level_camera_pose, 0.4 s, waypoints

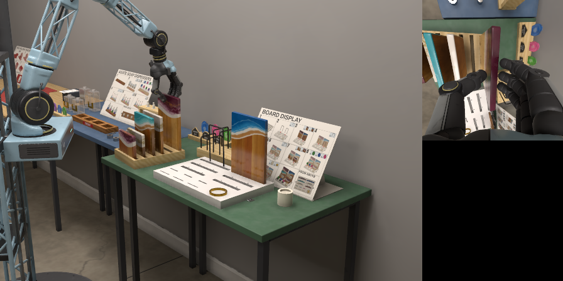R -202 528 2455, 16 97 20, 81 -24 53, 24, tips 0 -25 176, 30 23 178, 0 22 178, -30 22 178. Base. Camera 812, 0 29 96, 100 0 0
R450632864516597520581476553024t500500500i500500500m500500500r500500500 B500500500

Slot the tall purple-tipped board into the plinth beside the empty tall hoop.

R450635864516597520581476553024
